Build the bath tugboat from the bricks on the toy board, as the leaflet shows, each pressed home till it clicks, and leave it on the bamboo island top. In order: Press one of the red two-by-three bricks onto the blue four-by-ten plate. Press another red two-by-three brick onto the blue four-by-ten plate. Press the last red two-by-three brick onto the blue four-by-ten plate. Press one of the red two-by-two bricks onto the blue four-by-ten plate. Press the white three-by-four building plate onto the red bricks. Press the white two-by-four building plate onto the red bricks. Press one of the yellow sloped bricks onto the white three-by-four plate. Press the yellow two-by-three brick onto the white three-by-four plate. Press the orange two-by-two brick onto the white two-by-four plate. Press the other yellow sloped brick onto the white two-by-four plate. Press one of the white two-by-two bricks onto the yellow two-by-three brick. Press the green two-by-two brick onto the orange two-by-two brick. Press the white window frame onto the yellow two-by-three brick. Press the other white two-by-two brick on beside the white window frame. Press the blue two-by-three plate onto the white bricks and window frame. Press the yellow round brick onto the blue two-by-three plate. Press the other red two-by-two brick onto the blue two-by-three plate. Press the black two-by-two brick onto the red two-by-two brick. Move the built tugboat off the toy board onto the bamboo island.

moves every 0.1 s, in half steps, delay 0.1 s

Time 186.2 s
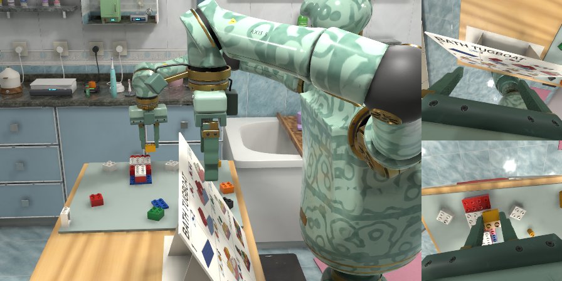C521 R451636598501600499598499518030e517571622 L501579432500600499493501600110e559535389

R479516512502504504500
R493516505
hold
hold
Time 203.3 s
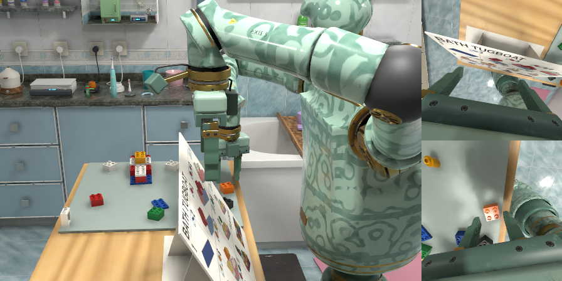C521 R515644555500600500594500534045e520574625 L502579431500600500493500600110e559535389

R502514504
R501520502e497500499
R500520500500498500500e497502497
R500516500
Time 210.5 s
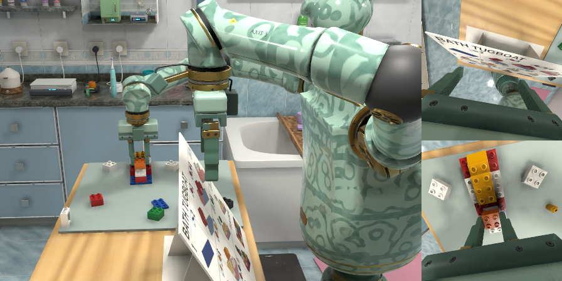C521 R451640576500600500599500514030e511572614 L502579431500600500493500600110e559535389

hold
R500508500
R500514500
R500522500
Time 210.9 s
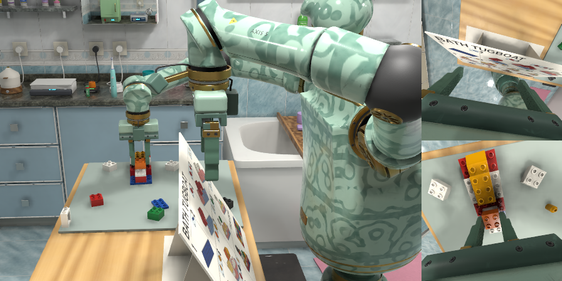C521 R451640576500600500599500514030e511572614 L502579431500600500493500600110e559535389

R500526500
R500530500
R500532500
hold
hold
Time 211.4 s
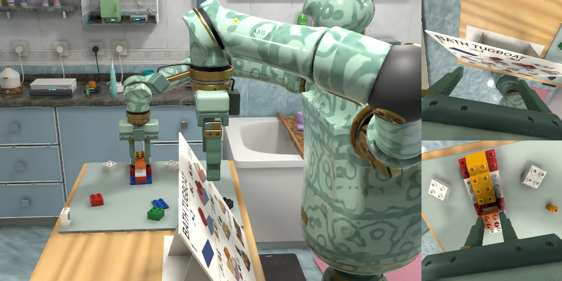C521 R451640576499600500599501514030e511572614 L502579431500600500493500600110e559535389

R500516500499498498500
R502502499
R500490500
R500482500
R502482499
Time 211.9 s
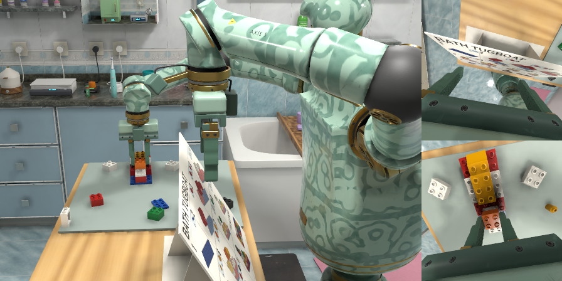C521 R451639576500600500599500515030e511571614 L501579431500600500493500600110e559535389

hold
hold
hold
R501508502
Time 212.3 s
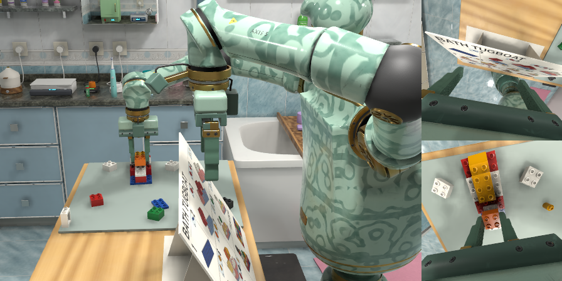C521 R451638576500600499599500515030e511571614 L501579432500600499493500600110e559535389

R502516504
R500516504
R501512502
R500514500
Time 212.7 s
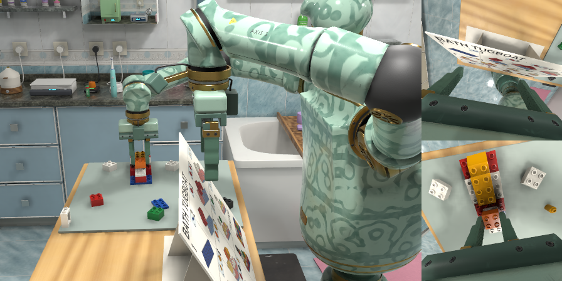C521 R451641577500600499599500515030e511572614 L501579432500600500493500600110e559535389

R502520499
R502524499
R502524499
R502526499
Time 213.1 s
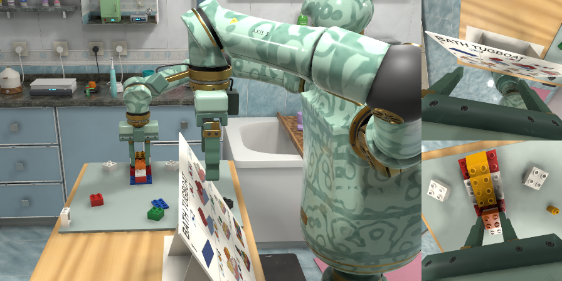C521 R451642577500600499599501514030e511573614 L502579432500600500493500600110e559535389

hold
hold
R502514499
R502502499501500497511
R502500499
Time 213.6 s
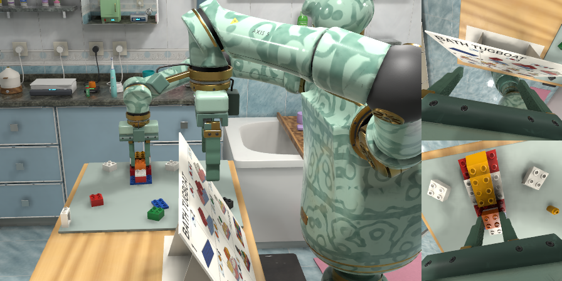C521 R451642577500600499599500514035e511573614 L502579432500600500493500600110e559535389

R500492500
R502472499
R502452499499502503500
R506450493500510500500
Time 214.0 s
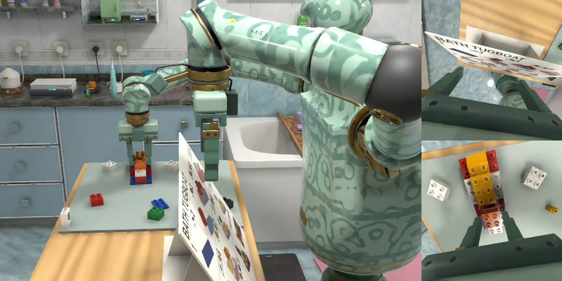C521 R451638576500600500599500514041e511570614 L502579431500600500493500600110e559535389

R511460486500524500504
R523474472500544500500
R534480463500562500500
R541488458500570500500
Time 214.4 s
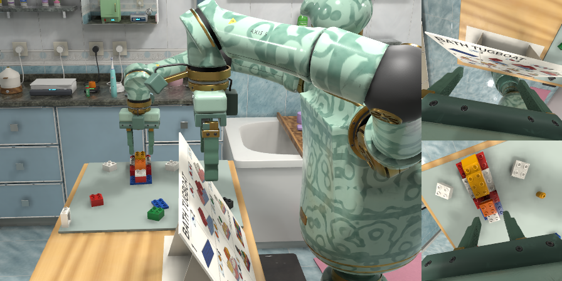C521 R454631572500600500599500490045e512567615 L501579432500600500493500600110e559535389

R542494455500574500500
R540502456500574500500
R540506456497572499500
R540508456497572499500
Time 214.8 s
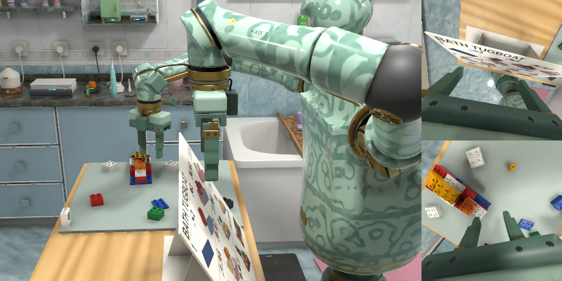C521 R463630563500600500580501440045e512569615 L502579431500600500493500600110e559535389

R541510458500572500500
R541512458500572500500e494508492
R542514455500574500500e490514487
R542516455499574498500e490520487
